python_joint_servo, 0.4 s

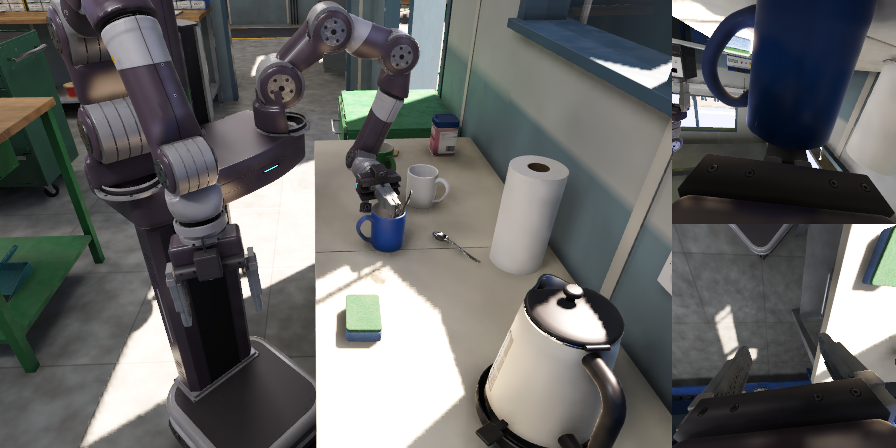R joints 8 -4 49 101 0 26 26, 392 -235 161, 13 -2 -99, 55 84 6, 94. L joints 53 47 52 105 -83 -90 -24, 368 227 117, 85 -52 -5, 52 86 1, 2. Torso joints 797. Camera 862 -491 641, -57 61 -55, 74 68 -1
right.servo_j([0.140, -0.074, 0.852, 1.771, -0.004, 0.456, 0.446])
right.gripper.move(0.094)
left.servo_j([0.921, 0.816, 0.906, 1.828, -1.454, -1.570, -0.414])
left.gripper.move(0.002)
torso.move(0.797)

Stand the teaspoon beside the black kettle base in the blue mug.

left.servo_j([0.923, 0.812, 0.905, 1.832, -1.457, -1.570, -0.413])
left.gripper.move(0.035)
